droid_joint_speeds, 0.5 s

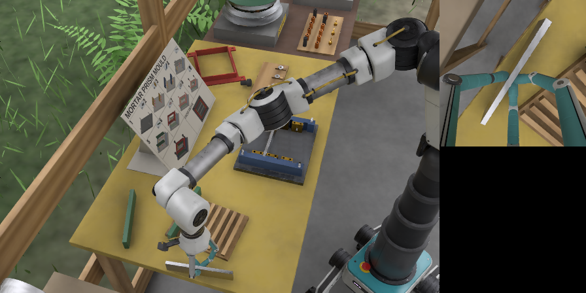R joints 69 28 -62 40 -116 86 -31, 705 -277 32, 0 0 -100, -78 -63 0, 3, tips 0 -13 198, 2 4 198, -5 4 197. Torso joints 449. Base. Camera 993 222 1166, -41 -53 -74, -76 65 -4

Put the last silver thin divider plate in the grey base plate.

[0.07, 0.04, 0.00, 0.10, 0.02, 0.10, 0.04, 0.77, 0.000, 0.000, 0.000, 0.000, 0.000, 0.000, 0.000, 0.000, 0.000, 0.000, 0.000, 0.000, 0.000]
